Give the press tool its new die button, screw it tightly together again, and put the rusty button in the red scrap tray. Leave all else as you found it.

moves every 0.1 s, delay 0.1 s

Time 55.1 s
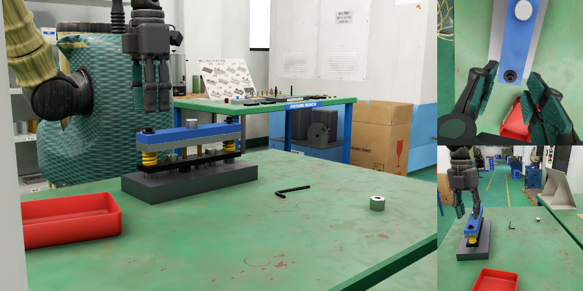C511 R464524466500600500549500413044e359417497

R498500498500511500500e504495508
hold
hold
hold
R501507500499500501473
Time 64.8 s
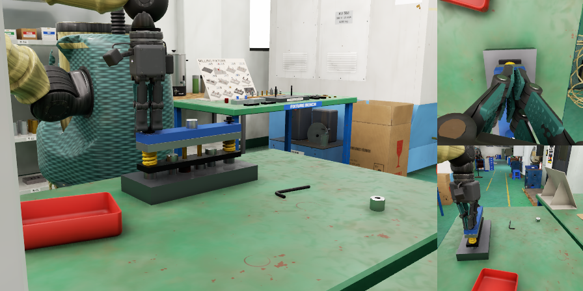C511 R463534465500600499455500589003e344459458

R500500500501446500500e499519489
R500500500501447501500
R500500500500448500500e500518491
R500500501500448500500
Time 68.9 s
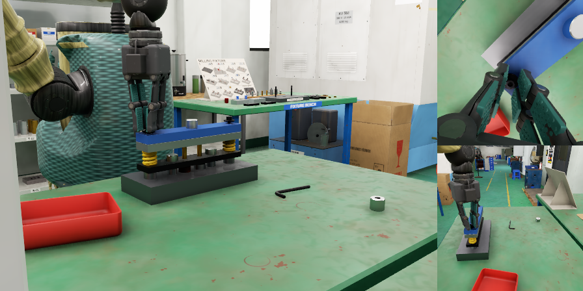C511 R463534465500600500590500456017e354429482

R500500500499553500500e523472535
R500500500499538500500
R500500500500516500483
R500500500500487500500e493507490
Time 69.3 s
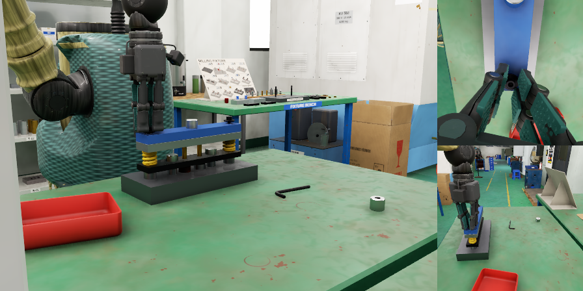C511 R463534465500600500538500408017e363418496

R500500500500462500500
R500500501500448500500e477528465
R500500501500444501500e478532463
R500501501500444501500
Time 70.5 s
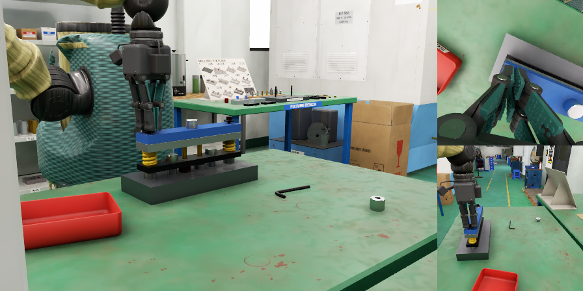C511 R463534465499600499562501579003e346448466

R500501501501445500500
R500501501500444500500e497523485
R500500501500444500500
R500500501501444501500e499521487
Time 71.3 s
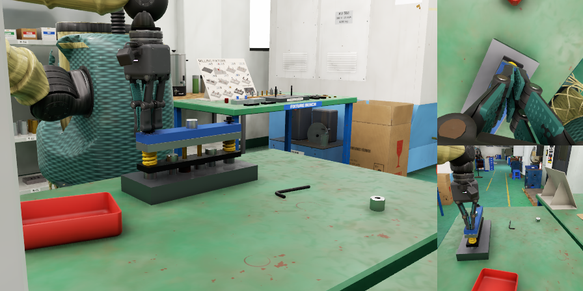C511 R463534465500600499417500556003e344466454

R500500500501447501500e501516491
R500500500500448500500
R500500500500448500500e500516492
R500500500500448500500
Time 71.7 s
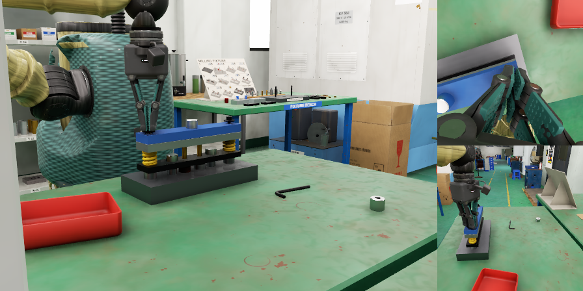C511 R463534465500600500402500481003e344472451

R500500500501448500500e501516493
R500500500500456500500
R500500500500475500500
hold
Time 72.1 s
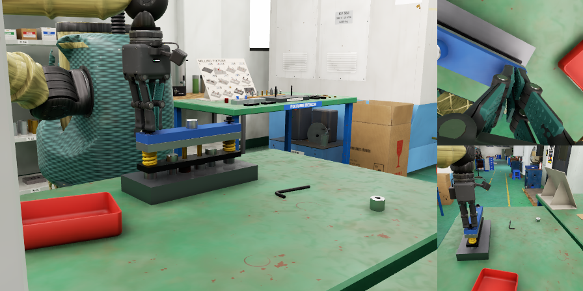C511 R463533465500600500440500420003e344478448

hold
R500500500500502500511
R500500500500507500500
R500500501500524500500
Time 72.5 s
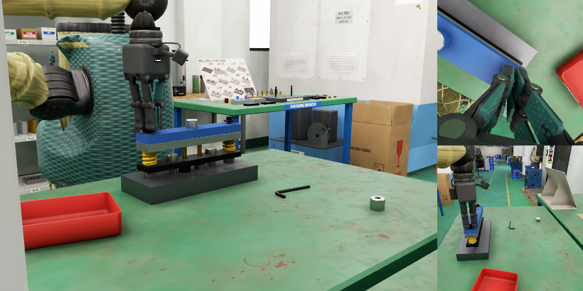C511 R463533465500600500445500417007e344478448

R501499501500542500500e501491504
R501498501500550500500
R501499500500552500500
R500499500500552500500e500486507
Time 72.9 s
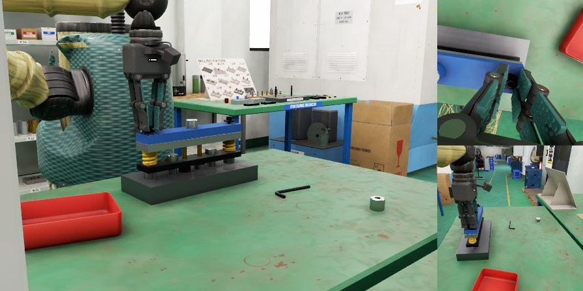C511 R463533465500600500410500456017e344474449

R500499501500552500500
R500500501500553500500e500486508
R500500501499554500500
R501499500499554500500e501484509
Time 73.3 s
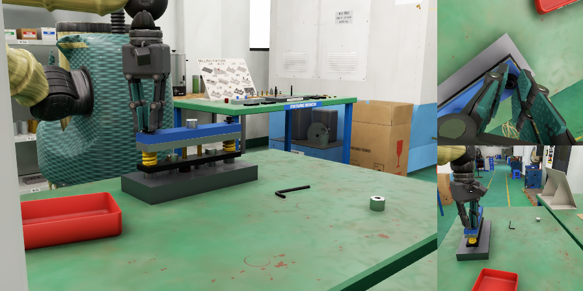C511 R463533465500600500405500532017e344468453

R501499500500554500500
R500500500500555500500e501483510
R500499500499555500500
R500499501499554500500e502481512
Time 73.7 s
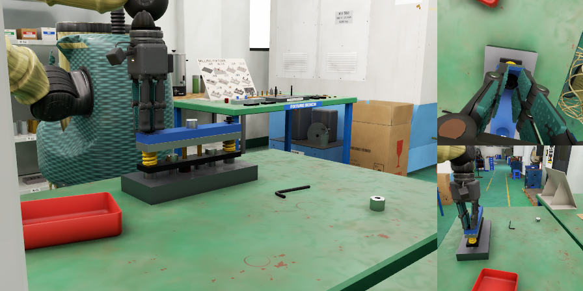C511 R463533465499600500459500591017e344461457

R501499501500554499500
R500500500500555499500e503480513
R500500501500555500500
R500500501500554500500e506477517
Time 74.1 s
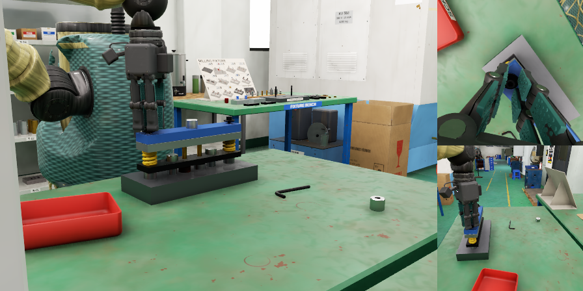C511 R463533465500600500538500593017e345452463

R501499501499554500500e506477518
R500499500499555500500
R500499500500555500500e509474522
R500499501500554500500
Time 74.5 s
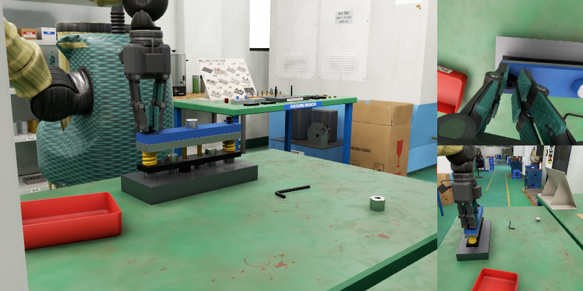C511 R463534465500600500593500536017e348441471

R500499500500554499500e512473525
R500499500499555499500e514472527
R500500501499555500500
R500501501500554500500e521472532
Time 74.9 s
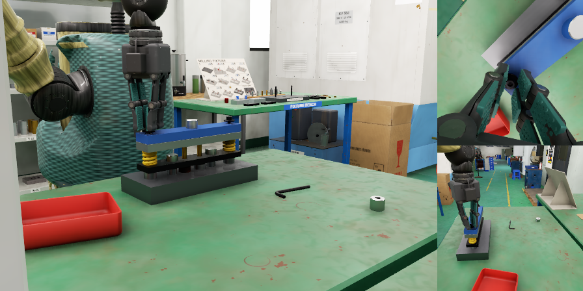C511 R463533465500600500590500456017e353429482

R501501501500553500500e521474532
R500500500500538500500
R500500500500516500483
R500500500500487500500e493507491
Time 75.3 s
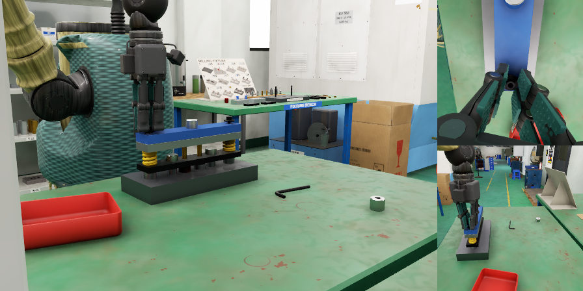C511 R463534465499600500538500408017e362418495

R500500499500462500500e481521473
R500500501500448500500e477528465
R500500501500445500500e479530465
R500500501500444500500
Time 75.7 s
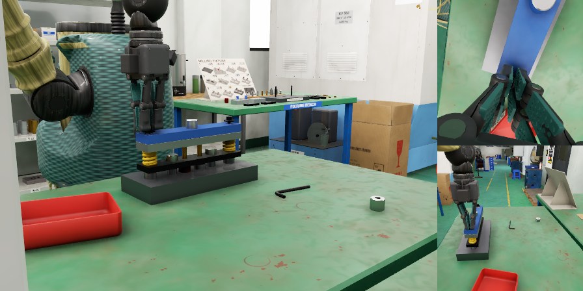C511 R463534465500600500574500432005e356425486

R500500501501444500500e484532470
R500500501501445501500e486532471
R500500501501445501500
R500500501501445500500e490529476
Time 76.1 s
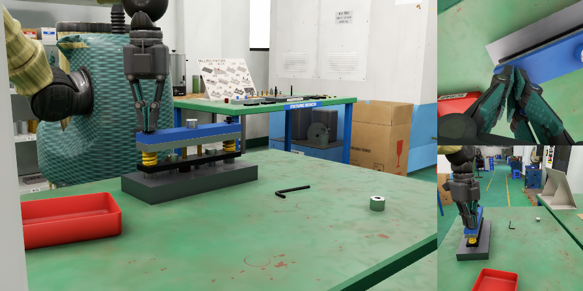C511 R463534465499600499600501508004e350438474

R500500501501445500500
R500500501501445500500e493527480
R500500501500445501500
R500500501501445501500e496524483
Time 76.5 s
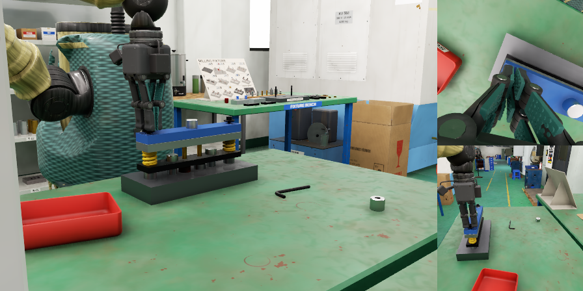C511 R463534465500600499562501579003e346449465

R500500501501445501500
R500500500501445500500e497522486
R500500501500445500500e498522486
R500500501500445500500
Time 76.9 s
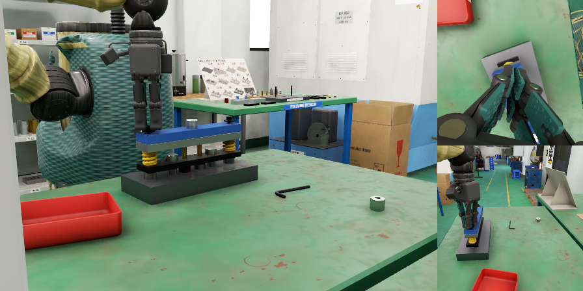C511 R463534465500600500484500599003e344458459

R500500501500445500500e499518490
R500500501500446501500
R500500501500447501500e500518490
R500500501500447501500
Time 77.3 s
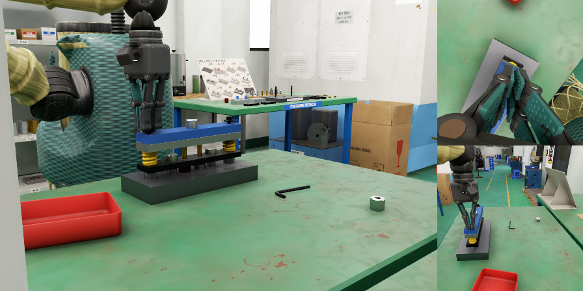C511 R463533465500600499417500556003e344466454

R500500501501448500500
R500500501501448500500e500516492
R500500501500448501500
R500500501501447501500e502514493
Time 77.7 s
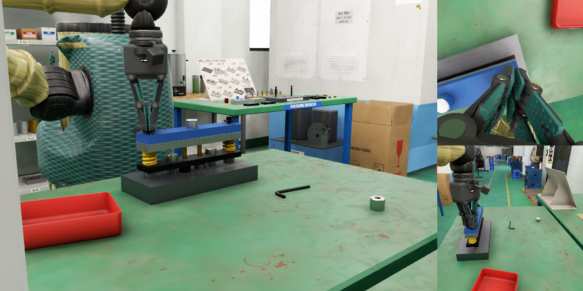C511 R463533465500600499402500481003e344473450

R500500501501447501500
R500500501501456500500e501513494
R500500500500476500500
hold
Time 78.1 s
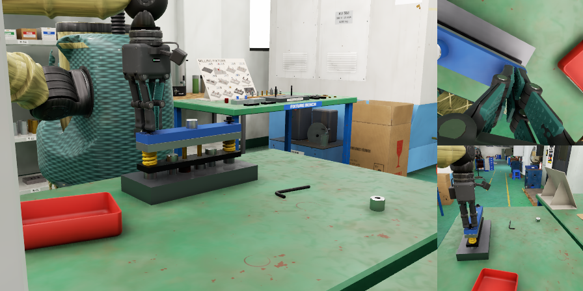C511 R463533465500600499440500420003e344478448

hold
R500500500500502501511
R500499500500506501500
R500499501500524500500
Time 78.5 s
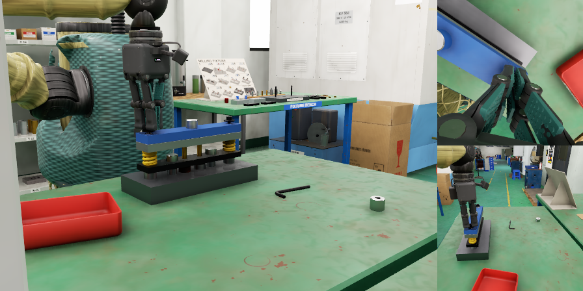C511 R463533465500600499445499417004e344478448

R501500501500542500500e499491504
R501499501500550500500
R501499500500552500500
R500499500500552500500e499486507
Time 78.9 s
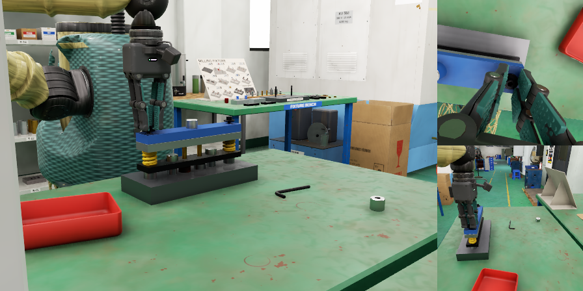C511 R463533465499600500410499456017e344475449

R500499501499552499500
R500500500499553499500e499486508
R500499501500554500500
R501499501500554500500e501485508
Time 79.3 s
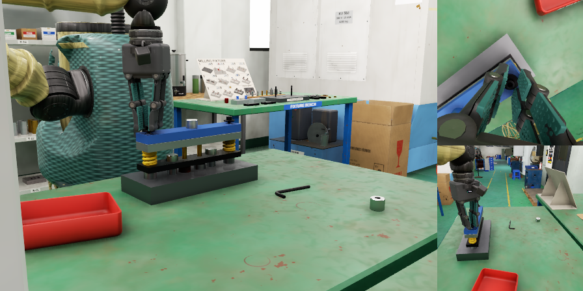C511 R463533465500600499405500532017e344468453

R501499500500555500500
R500500500500555500500e501483510
R500499500500555500500
R500500501499554500500e502481512
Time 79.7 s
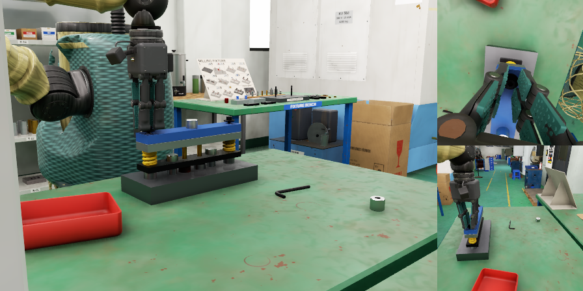C511 R463533465500600500459500591017e344461457

R500500501499554500500
R500500500500555500500e503480513
R500499500500555499500
R500499501500554500500e504478516
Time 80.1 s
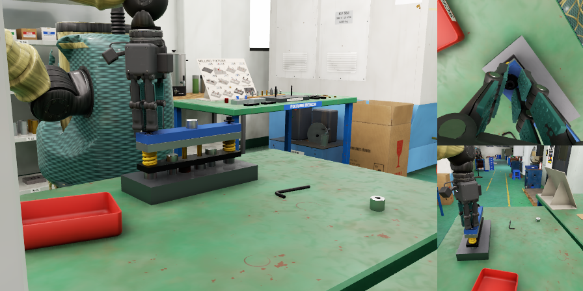C511 R463533465500600500538500593017e345452462

R500499501500554500500
R501499500499555500500e507476519
R501499500499555500500
R500500501500554500500e510474523
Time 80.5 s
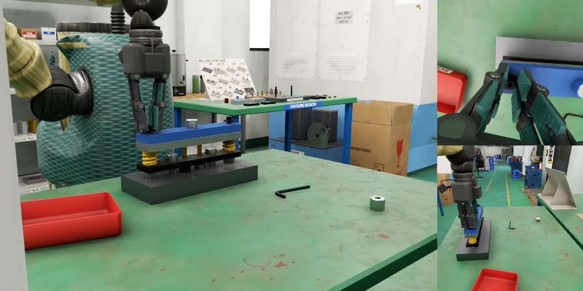C511 R463533465500600500593500536017e348442470

R500499501500554499500e511473525
R500500500500555499500e513472527
R500500500500555500500e517471530
R501500501500554500500e520471532
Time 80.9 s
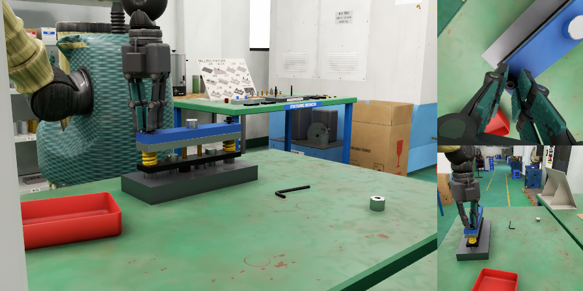C511 R463533465500600500590500456017e353430481

R501500501499553500500e522471534
R500500500499538500500
R500500500500516500483
R500501500500487500500e493508490
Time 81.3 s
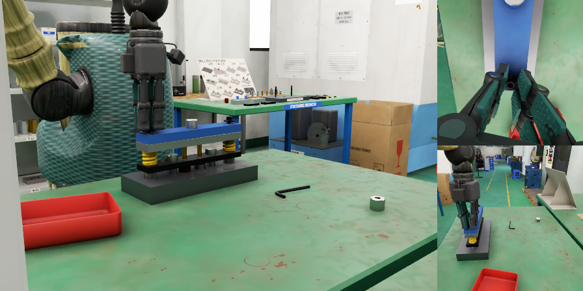C511 R463534465500600500538500408017e361419494

R500500500500461500500
R500500501500448500500e478529466
R500500501500444500500
R500500501501444500500e481532467
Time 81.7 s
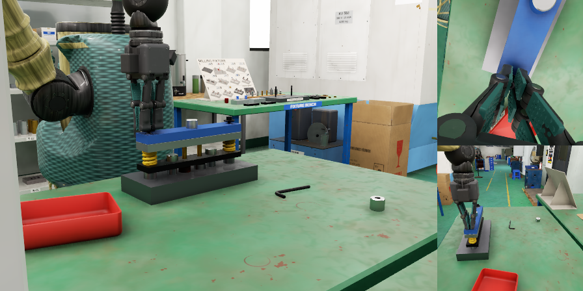C511 R463534465499600499574500433006e356426486

R500500501501444501500e484532468
R500500501501444500500
R500500501501444500500e489530475
R500500501500445500500e491529476
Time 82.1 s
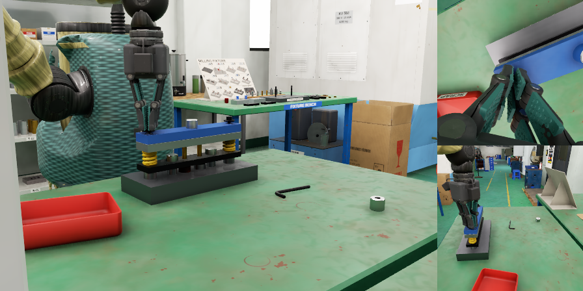C511 R463533465500600500600500510005e349438473

R500500501500445500500
R500500501501445500500e494526481
R500500501501445501500
R500500501500445501500e496524483
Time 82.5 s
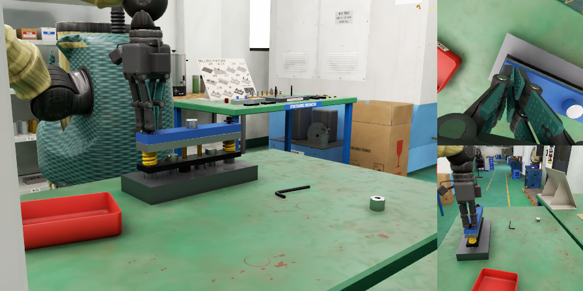C511 R463533465500600499560501580003e346449464

R500500501500444500500
R500500501501445500500e497522486
R500500501501447500500
R501500501501447500500e499519489
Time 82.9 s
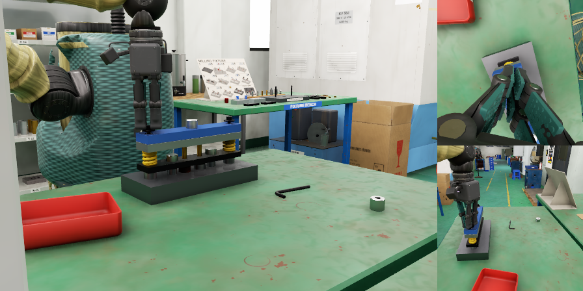C511 R463533465500600499482501598003e344459458

R501500501500447501500
R500500501500447500500e500518490
R500500501500447500500
R500500501500447500500e501517491
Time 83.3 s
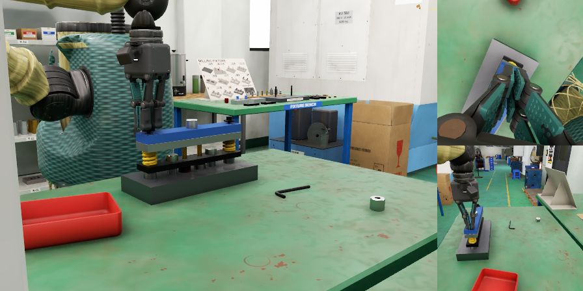C511 R463533465500600499418500557003e344466454

R500500501501448501500
R501500501501448501500e501515492
R501500500500447500500
R500500500500447500500e500515493
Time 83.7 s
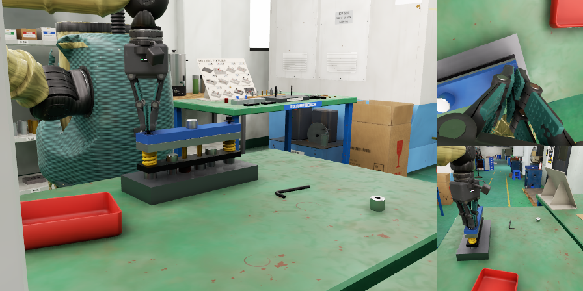C511 R463533465499600500402499482003e344473450

R500500501500447500500
R501500501500447500500e502513494
R501500500500448501500
R500500500500451501500e502513494
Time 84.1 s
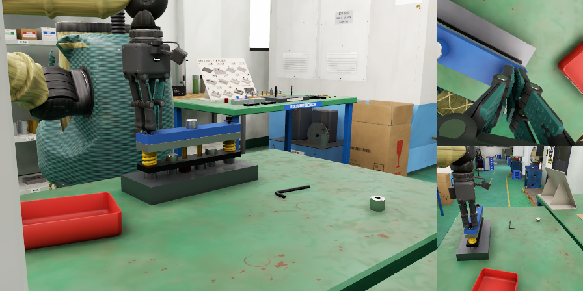C511 R463533465500600499444500417003e344479447

R500498500501469500500
R500497500
R500498501500499500500
hold
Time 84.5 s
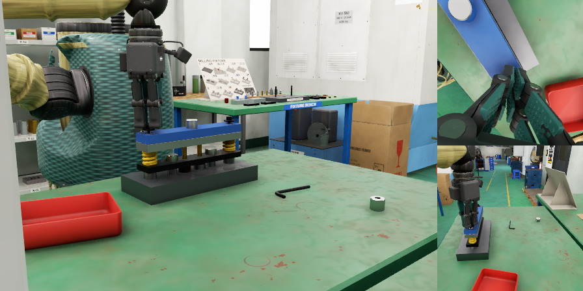C511 R463533465500600500487500401003e345482446

hold
hold
R501501500
R501502500500500500511
hold
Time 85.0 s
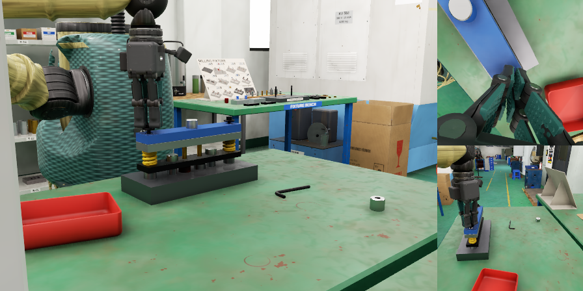C511 R463533465500600500487500401003e345482446

hold
hold
R500500500
R500490501
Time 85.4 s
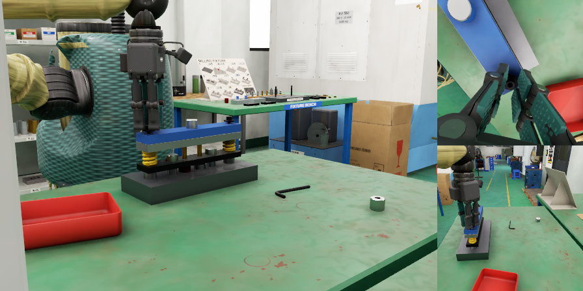C511 R463533465500600500487500401017e345482446

R502480502500504500540
R507478506500520500540
R512482510500537500535e512479506
R515489513499546500500e515479506
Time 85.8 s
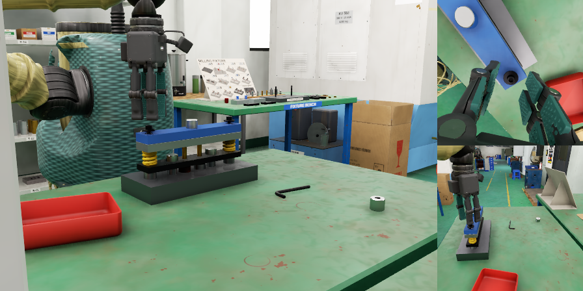C511 R464527466500600500475500403054e346478447

R515495513500549500500e515479507
R515499513500550500500e515477508
R515500513500550500500e515477508
R516500513499549500500e515477509
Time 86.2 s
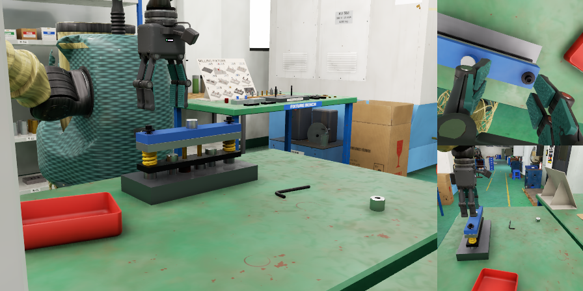C511 R470524471499600500418500443064e352468450

R516501513499549499500e516477511
R515504513500550499500e515477512
R514505513500550499500e516476512
R514506512500548500500e517477513
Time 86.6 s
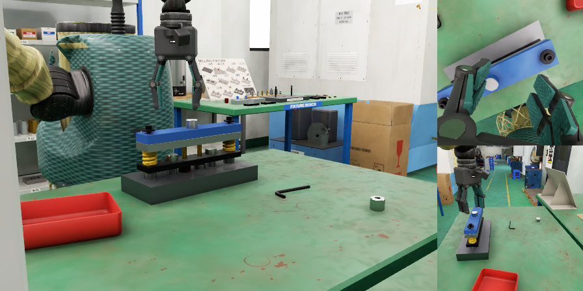C511 R477525477500600500401500514064e359458455

R514505511500544500500e516478513
R511504509500534499500e512483511
R507502506500522499500e508488508
R503501503500511500500e504494504
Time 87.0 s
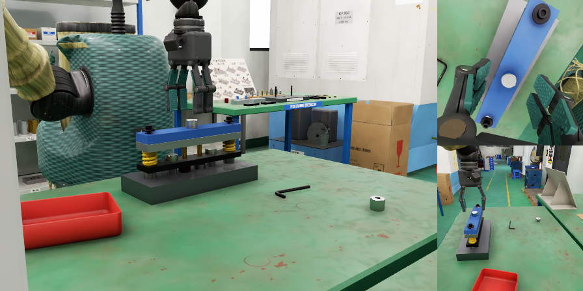C511 R483527481499600500429500570064e366449460

hold
hold
hold
R499508500
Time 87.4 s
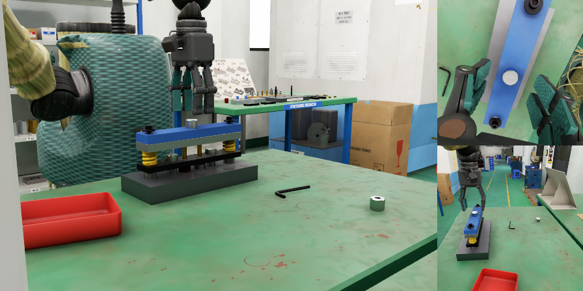C511 R484528482499600500436500577064e367447461

R499516499
R499521499
R500520500500500499500
R500517501e502507495
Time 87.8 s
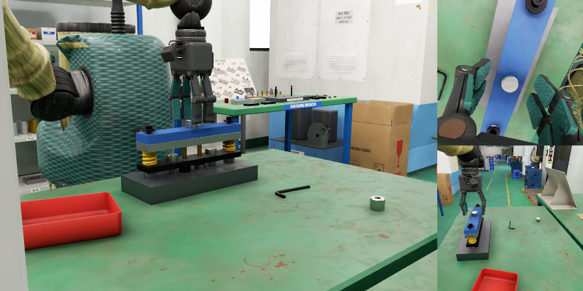C511 R483533481499600500436500577064e368449460

R500513500e502506495
R500507500e501504497
hold
hold
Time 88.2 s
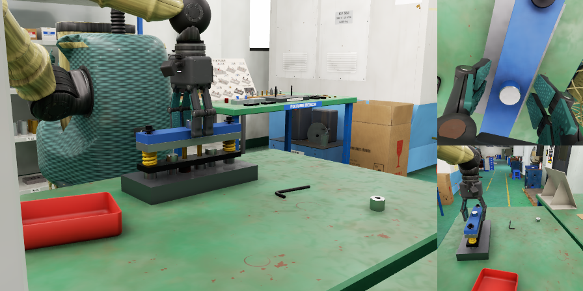C511 R483539481500600500436500577064e369451458

R500499500500500500460
R500500500500500500460
R500500500500500500460
R500500501500500500460
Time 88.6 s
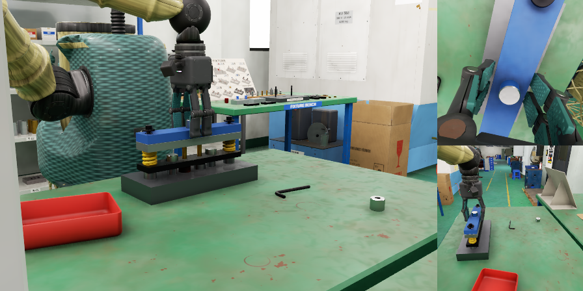C511 R483539482500600500436500577046e369451458

R500500501500500500490
R500500501500500500490
R500500501500500500490
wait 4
R500496500
R500492500
R500489501
R500487501
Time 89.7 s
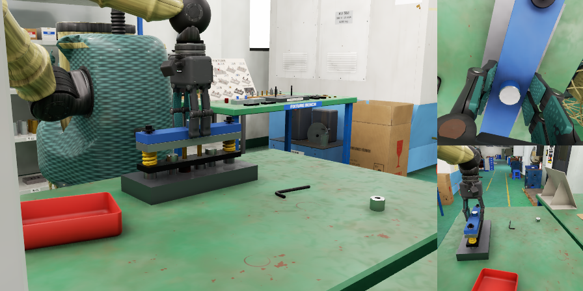C511 R483539481500600500436500577046e369451459

R501489501
R501487501
hold
hold
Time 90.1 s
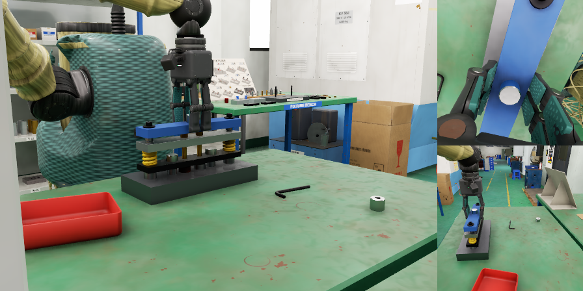C511 R483536481500600500436500577046e368450459

R500494501
R500494500
hold
R500494501
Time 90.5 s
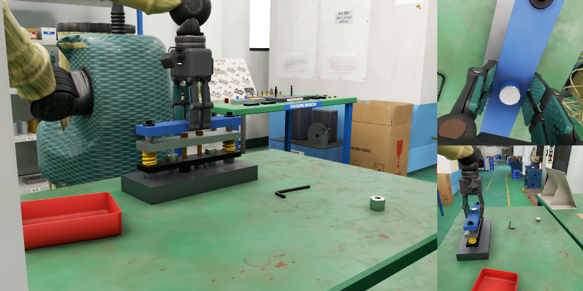C511 R483535481500600500436500577046e368449460

hold
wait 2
R500487501
R500479500
R504471496e498496503
